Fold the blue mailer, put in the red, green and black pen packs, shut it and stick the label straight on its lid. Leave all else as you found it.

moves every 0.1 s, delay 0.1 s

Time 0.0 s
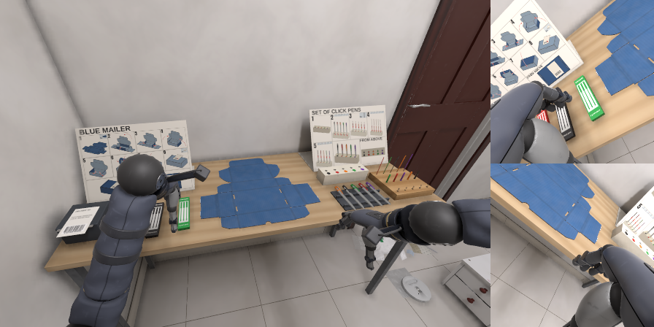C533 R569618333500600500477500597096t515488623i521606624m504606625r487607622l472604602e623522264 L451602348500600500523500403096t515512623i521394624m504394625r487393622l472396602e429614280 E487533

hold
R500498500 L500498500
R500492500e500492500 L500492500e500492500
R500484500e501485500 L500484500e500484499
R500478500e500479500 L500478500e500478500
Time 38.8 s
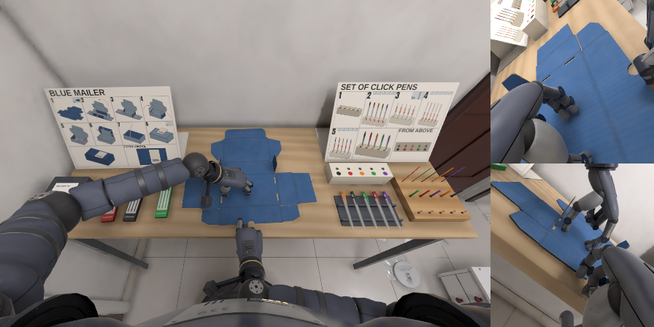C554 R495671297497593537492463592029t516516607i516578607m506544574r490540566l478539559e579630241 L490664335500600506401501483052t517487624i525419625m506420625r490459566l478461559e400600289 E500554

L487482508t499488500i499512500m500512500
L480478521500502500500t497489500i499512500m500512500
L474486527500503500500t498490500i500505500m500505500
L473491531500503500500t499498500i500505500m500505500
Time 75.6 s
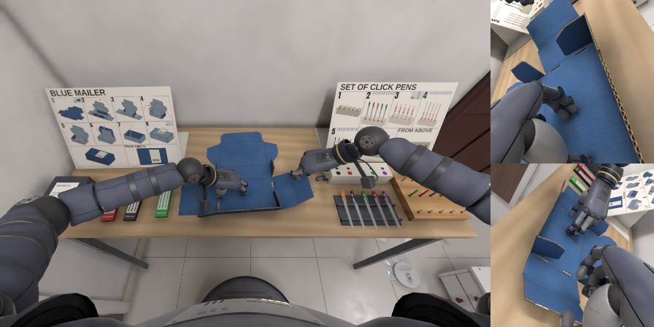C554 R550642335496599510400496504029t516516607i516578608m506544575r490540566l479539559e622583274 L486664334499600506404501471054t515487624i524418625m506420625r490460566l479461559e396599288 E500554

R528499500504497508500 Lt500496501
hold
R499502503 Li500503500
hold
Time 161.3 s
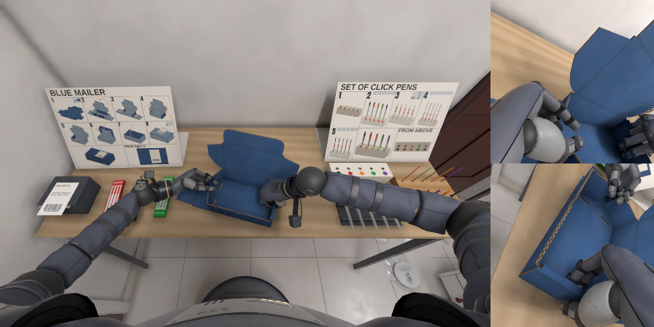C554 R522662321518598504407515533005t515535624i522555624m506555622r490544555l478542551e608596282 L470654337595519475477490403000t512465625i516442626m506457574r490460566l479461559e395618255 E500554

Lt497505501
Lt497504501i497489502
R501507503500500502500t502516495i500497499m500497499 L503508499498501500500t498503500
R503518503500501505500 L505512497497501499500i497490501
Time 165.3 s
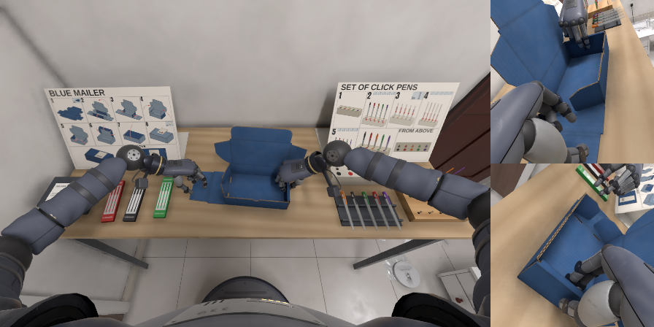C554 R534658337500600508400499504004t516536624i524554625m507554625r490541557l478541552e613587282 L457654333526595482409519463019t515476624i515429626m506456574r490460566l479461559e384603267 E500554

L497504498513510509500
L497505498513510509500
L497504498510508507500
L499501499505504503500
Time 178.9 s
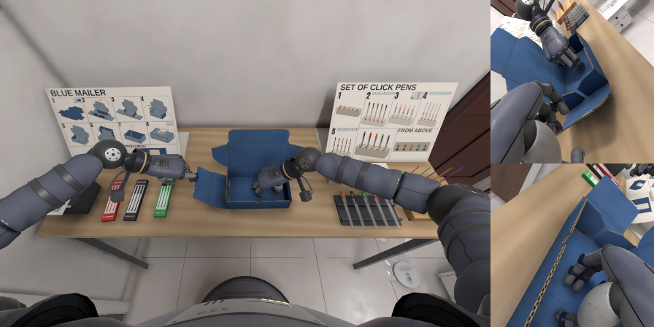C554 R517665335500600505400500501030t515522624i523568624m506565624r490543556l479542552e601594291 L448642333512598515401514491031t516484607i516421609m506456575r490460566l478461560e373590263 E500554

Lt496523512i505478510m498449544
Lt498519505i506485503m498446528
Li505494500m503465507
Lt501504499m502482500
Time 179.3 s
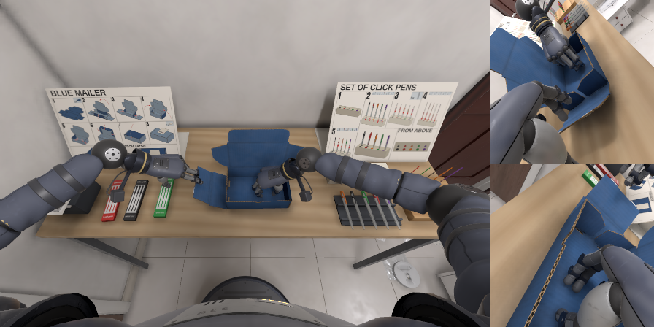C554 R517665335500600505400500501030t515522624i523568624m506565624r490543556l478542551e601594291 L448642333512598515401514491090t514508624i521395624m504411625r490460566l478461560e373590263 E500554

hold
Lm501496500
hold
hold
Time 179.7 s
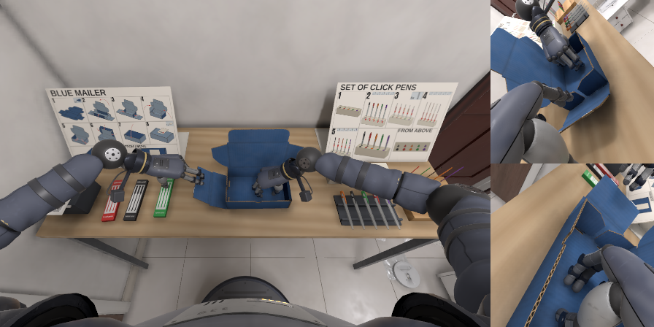C554 R517665335500600505400500501030t515522624i523568624m506566624r490543556l478542551e601594291 L448642333512598515401514491096t515512623i524394624m506394625r490460566l478461560e373590263 E500554

Rt501509499m500501500
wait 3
L497502505500500499500t500487501i500508501m500509500
Rt501510499m500499500 L493503506t500483501i500512501m500512500
L491504507499500499500t500484501i500513500m500512500
Ri500498501 L492504507499500498500t500487500i500511500m500512500
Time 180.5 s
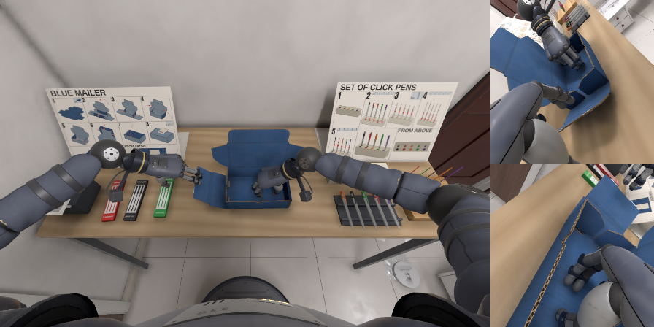C554 R517665335500600505400500501030t515522624i523568624m506566624r490543556l478542551e601594291 L447642333513598516401515491085t515501624i523402626m506401625r490460566l478461560e373590263 E500554

L495505507t499486500i500512500m500512500
L496507506500500499500t500486500i500512500m500512500
Rt500509499i500499500m500501500 L497507505t500488500i500512500m500512500
Rt500508499r500500501l500500501 L498508504t500492500i500512500m500512500
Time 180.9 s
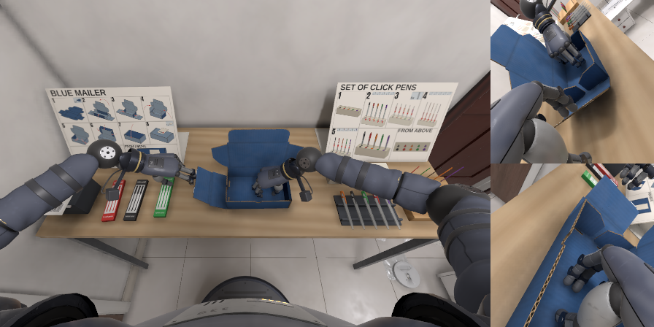C554 R517665335500600505400500501030t515521624i523567625m506565624r490543556l478542551e601594291 L445644335515598515402517492053t515485624i523417625m506416625r490460566l478461560e373591263 E500554

Rt500507499i500501500m500502500l500499502 L500508504t500499500i500505500m500511500
Rr500499502 L501508503t500499500i500505500m500505500
Rt500508499i500499500 L501508503t500499500m500501500
Rt500511499i500498500m500498499 L501508503t501488498i500507499m500504499r500500498l501500498
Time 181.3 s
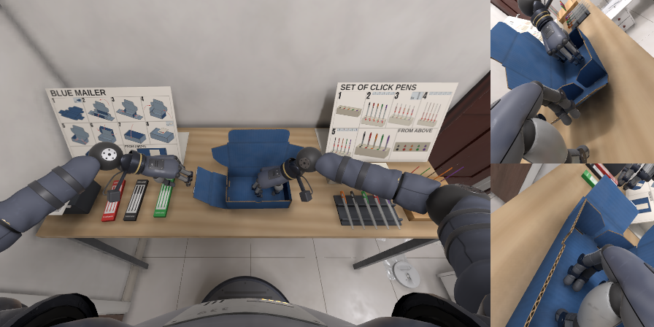C554 R517665335500600505400500501031t515521624i524567624m506567624r490543557l478541552e601594291 L444646335516598516402517492036t515479624i523427625m506429625r490460566l478461560e374592262 E500554

Rt501514498i499496500m500497499r500501499l501500499 L501508503t500498500i500502500m500502500r500500499l501500500
Rt501515498m500496499 L501508503t501491498i500505499m500506499r500500498l501500499
Rr500501498l500501499 L502508503t499505501i500498501m500499501r500500501l500500501
Rt501514498m500499500l500501499 L502508503i500498500
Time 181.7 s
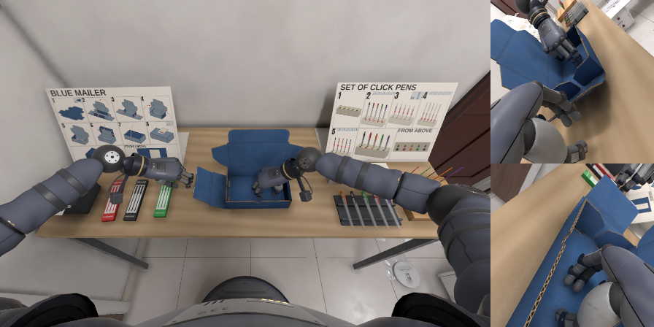C554 R517665335500600505400500501029t515522624i523567624m506565623r490543557l478541552e601594291 L444649335516598515402517492026t516473624i523432625m506432625r490460565l479461559e374593262 E500554

Rt501512498i500497500m500501500 L501508503
Rt501510499i500498500m500502501 L501508503m500499500
Rt500508499m500503501 L501508503
Ri500499500r499500501l500500501 L501508503
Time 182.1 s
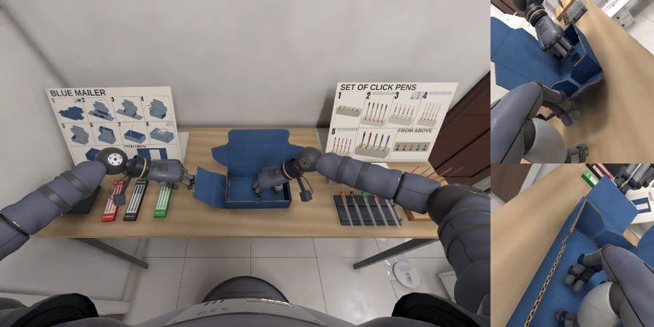C554 R517665335500600505400500501029t515522624i524568624m506564623r490543556l478542551e601594291 L445652335516598515402517492031t515476624i523430625m506430626r490460566l479461559e375594263 E500554

Rt500507499 L501506503
Rr500499501l501499501 Lm500499500
Rt500509499i500498500
Rt500512499m500499500 Lm500498500
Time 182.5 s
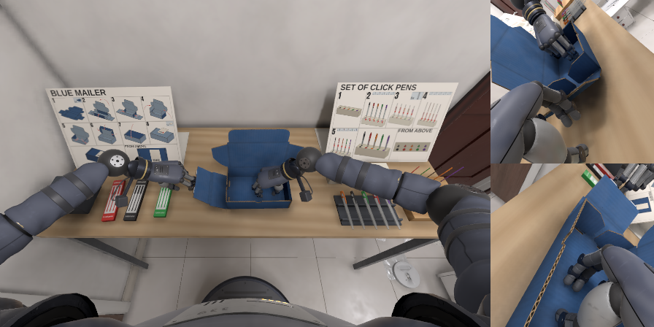C554 R517665335500600505400500501031t515521624i524567624m506566624r490542557l478541552e602594291 L445653335516598516402517492031t515477624i523430625m506432625r490460566l479461559e376595263 E500554

Rt501514498i499497500m500498499r500501499l500501499 L503503503499500499500t500502500i500497500m500495500
L512509503500500497500m500494500
Rt500513498 L521515503500500494500t500504500i500496500m500492501
Rt501512498 L526517503500500492500i500498500m500493501
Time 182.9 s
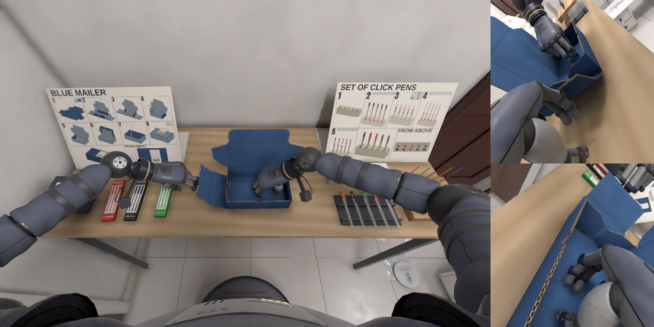C554 R517665335500600506400500501029t515522624i523567624m506565623r490543557l478542551e602594291 L449655335519597516403521492036t515478624i523428625m506427625r490460566l479461559e377597263 E500554

Ri500497500r500500499 L526514504500500491500t500504500i500497500m500493500
Rm500501500 L525502503501500490500m500495500
Rt501511499 L523489503501500488500
Rm500501501 L523484503501500487500m500499500
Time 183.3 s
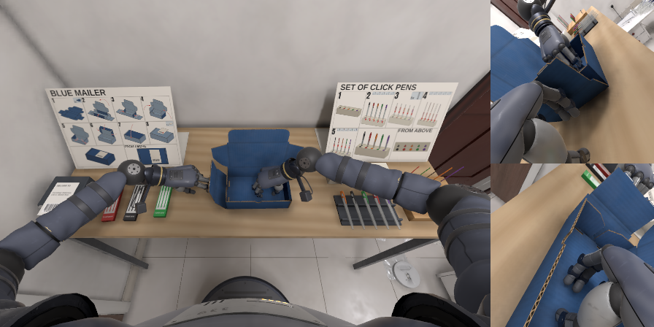C554 R517665335500600505400500501030t515522624i524568624m506565623r490543556l478542551e601594291 L460657335533593517407535492045t515482624i524424625m506420625r490460566l479461559e383604262 E500554

L524486504501500486500m500501500
L526491504501500485500
Rt500510499i499498500 L526495504501500485500t500502500i500498500m500499500e516516497
L527499503501500488500
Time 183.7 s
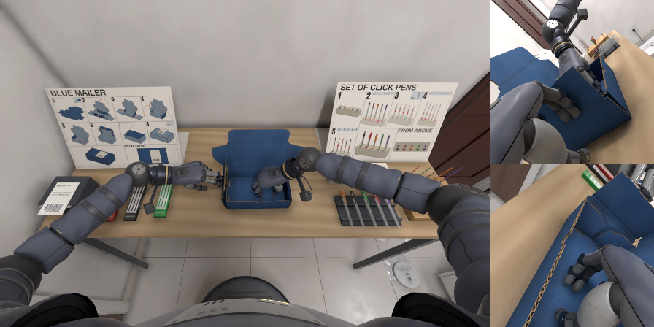C554 R517665335500600505400500501030t515522624i524567624m506566624r490543556l478542551e602594291 L471651335552584518416554493045t515483624i523424625m506422625r490460566l479461559e387610261 E500554

Rt500509499 L528501504500500493500m501500500
Rt500508499i500499500m500501500 L529505504497501498500i501494501m500501500
Rr500500501l500499501 L529509504495503503500t501499500m500503500
L521511504495503511500i501494501
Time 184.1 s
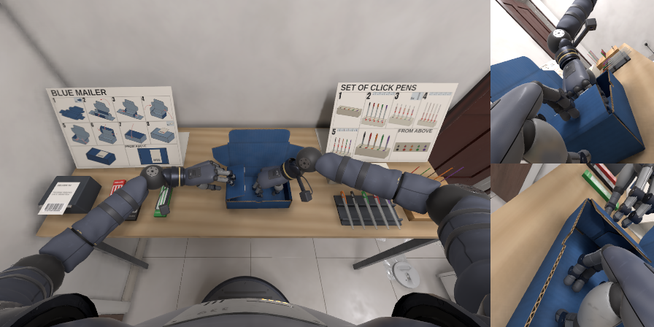C554 R517665336500600506400500501030t515521624i523567624m506566624r490543556l478542551e602594291 L483651336559579517421561493047t514484624i523424625m507421625r490460566l479461559e395615263 E500554

Rt501509499 L510510503497501517500t500496500i500502501m500504500
Rt500511499i500497501m500499500 L504509503498500519500t501493499i500503500m500502500
Ri500497500m500498499r499500499l501501499 L503509503498500519500t501491499i499504499r500500498l500500499
Rt501512498 L502508503498500519500t501492499i500504499m500504499l500499498e497483523
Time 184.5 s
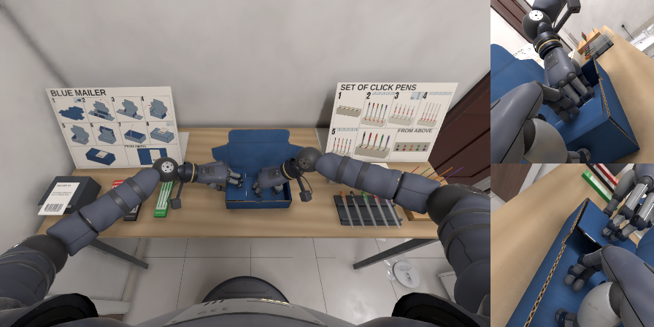C554 R517665336500600506400500501030t515521624i524567624m506566624r490543557l478541552e602594291 L486654336539591512409540492043t514481624i524423626m506424625r490460566l479461559e395611271 E500554

Rt500511499 L502508503498500519500r500500498
Rt500510499m500501501 L502507503497500518500i500503500m500504499
Ri499498500 L501506503498500516500i500503500m500504499r500500499
Rt500509499 L500506504498500514500i500503500m500504500l501500499
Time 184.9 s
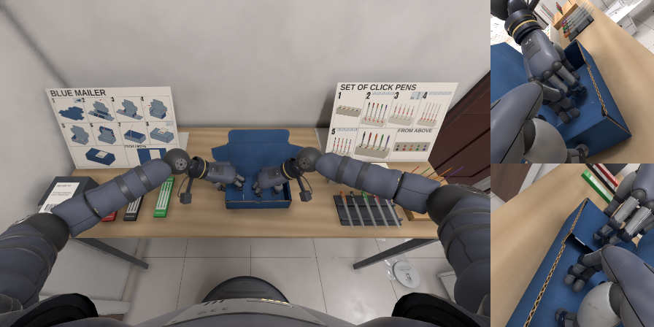C554 R517665335500600506400500501030t515522624i524568624m506565624r489543556l478542551e601594291 L485656336514599510401515492036t515477624i524426625m506426624r490460564l478460558e395605281 E500554

L499507504499499512500t501496500
Rt500508500i500499501r500500501l500499501 L499512504499500508500i500502500m500503500
Rm500501500 L498518503t500496500m500501500
L498519503t500496500i500502500m500502500
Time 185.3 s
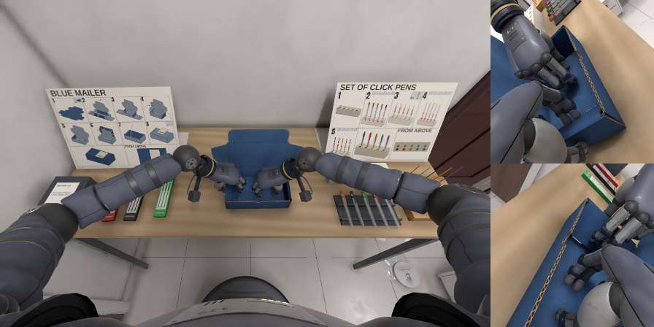C554 R517665335500600506400500501030t515522624i523567625m506566625r489543557l478542551e601594291 L484660336499600509400500492030t515474624i524429625m506429624r490460563l479460557e398604286 E500554

Rt500506499r500499501l501500501 L499516503i500503500m500503500
Rt500505499i500501500m500501500r500499502l501499502 L499517502t500495499
Rt500504499m500502500r500499503 L498519502t501492498i499503499m500503500r500500502
Rt500504500r500499503l501499503 L497519502498500502500t501491498i499504499m500504500r500500503
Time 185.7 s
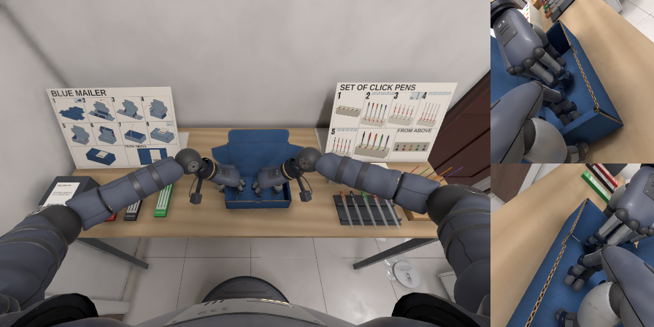C554 R517665336500600506400500501031t515522624i523567624m506567625r490542558l478541553e601594291 L485663337499599510400500492028t515474624i524431625m506431624r490459558l479460556e399605286 E500554

Rt500506500i500500501m500499500 L497518501497499505500t501489498l500500499
Rt501511499i500498500m500497499r501500500l500501500 L497518501497499506500t501488498i500503500r500501504
Rt501514498i500496500m500496499r500501498l500501498 L497517501496500505500t501487497i500503500m500503499
Rt501513498i500497500 L498517501496500505500t501486497i500504500m500504499
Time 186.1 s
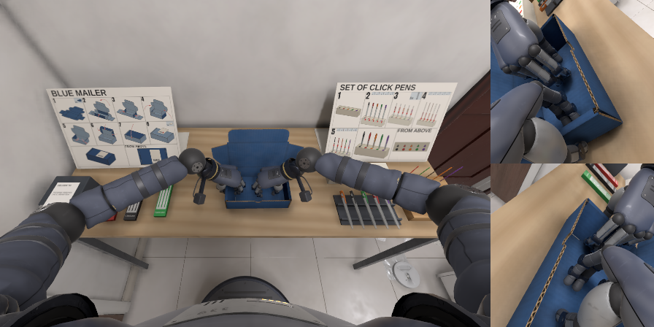C554 R517665336500600506400500501030t515522624i523567624m506566624r490541561l479540555e601594291 L485663337493599511401494491024t516473624i523434624m506434624r490458556l478460555e401605287 E500554

Rt501512498i500497500m500499500r500501497l500501498 L498517501496500506500t501485496i500505499m500505499r500501505
Rt501510498i500498500m500501500l500501498 L498513501496500510500t501484496l500500499
Rt501509499i500499500r500501498 L498510501496500514500t501482495i499505499m499506499r500500504
Rt501508499m500502500 L498506501496499516500t502481494m499507498r500500501
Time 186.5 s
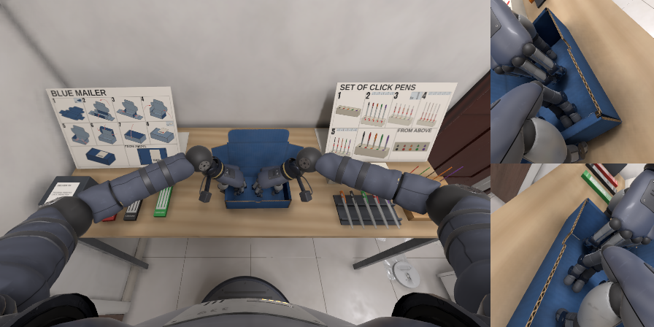C554 R517665336500600506400499501029t515522624i523567624m506565624r490542557l478542552e601594291 L485663337482598509402483492024t515473624i523435624m507433624r490459560l478460555e404604290 E500554

L497503501496499515500t502479494i499506499l501499499
Rt501509499i500498500 L496502502497500511500
Rt501511499i500497500m500499500 L496503502t502479493i500507498m500509498r500500499
Rt501512498m500498500 L498503502499500503500t501481493i500507498m500509497
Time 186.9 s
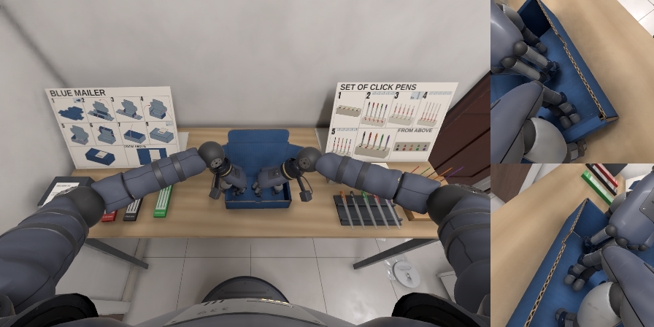C554 R517665335500600505400500501030t515522624i524568624m506567624r490543557l478542552e601594291 L484663336466594506406467492018t516468624i522437624m506435624r490459560l479459554e409603295 E500554

Rt500513498r500500499 Lt501481493i500509498m500511497l500500499
Rl500500499 L500502502499500502500
Rt500512498 Lt501480493i499509498m500510497r500500499
Rt500511499m500501500 Lt502478492i499508498m500509497
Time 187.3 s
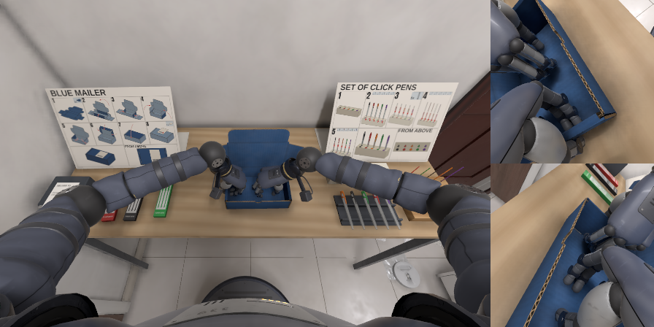C554 R517665335500600505400500501029t515522624i524568624m506565624r490543556l478542551e601594291 L483663336464593506407465492010t515465623i523441623m506440623r490458559l478459553e410602295 E500554

Rt500510499i499498500 Lt502477491i499508497m500509497r500500499
Lt502475490i499508497m499508497l500499499
Rt500509499 Lt503474489i499509497r500500498
Rl501500501 L500502502500499499500t503473488m499509496
Rr500500501 L499501502500499493500t503476490i499507497m500508496l500500499
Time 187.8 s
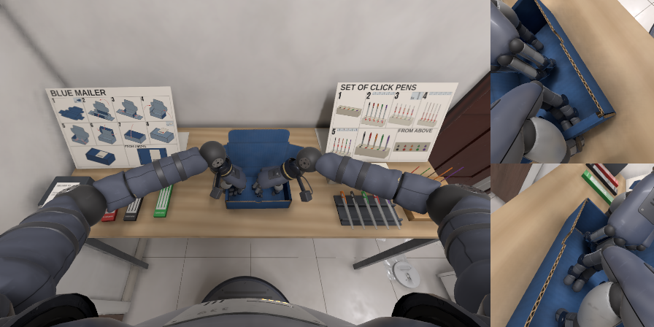C554 R517665335500600505400500501030t515522624i523567624m506566624r490543556l478542551e602594291 L483663336464593506407464493006t515464623i523444623m506442623r490457558l478459552e410602295 E500554

L497501502501499487500t502480492i499505498m500506497r500500498
L496501502501500484500t502482493i499503498m500504498
Rt501510499i500498500 L494502502501499483500t502482494i500501500m500500501r500501499
Rr499500499l500500499 L493506502501498485500t502482494i500499501m500498501
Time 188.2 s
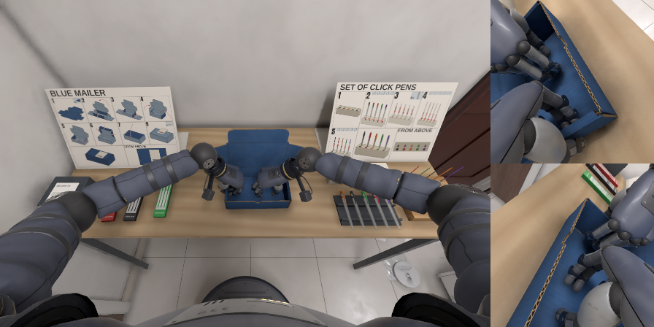C554 R517665335500600505400500501030t515522624i523568624m506566624r490543557l478542552e601594291 L483663336478597507403478493007t514467624i522446622m506445622r490455558l478459552e405603291 E500554

Rt501510499i500497500 L492512503501498488500t502482494i500498501
L492516503t502481494i500499500m500500499
L491519503t502481494m500501500
L491522502497498498500m500501500
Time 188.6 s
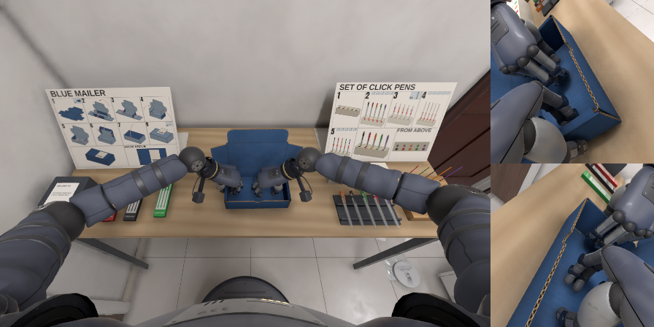C554 R517665336499600506400499501029t515523624i523569625m506566624r490542556l478542551e601594291 L483663337491599510401492493011t515470625i522445623m506444622r490455558l478459551e400605287 E500554

Rt501507499i500497500 L491524502
Rm500501500r500500501l500500501 L490523502497498498500r500501499
Rt501506499i500498500 Lt501480494r500501499
Rl501499501
